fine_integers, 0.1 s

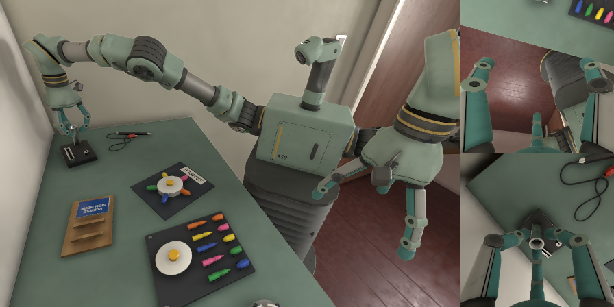R 320 -723 929, 1 1 -100, 22 98 1, 29, tips 0 -22 147, 20 11 146, -19 11 146. L 439 112 1056, 0 0 -100, 0 -100 0, 142, tips 0 82 147, 71 -41 147, -71 -41 147. Base. Camera 770 -53 1324, -80 -22 -57, -32 94 10
32029,-72255,92917,3399,31182,143,2899,0,-2249,14683,1988,1106,14613,-1929,1106,14638,43858,11244,105581,-31411,-10,38,14210,0,8201,14657,7109,-4106,14652,-7108,-4105,14653,0,0,0

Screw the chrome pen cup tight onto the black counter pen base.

31949,-72296,92944,-6812,30658,180,2044,0,-1649,14583,1688,1006,14613,-1529,906,14638,43839,11251,105600,-31422,-11,38,14210,0,8202,14656,7110,-4107,14652,-7110,-4106,14652,-2,10,3
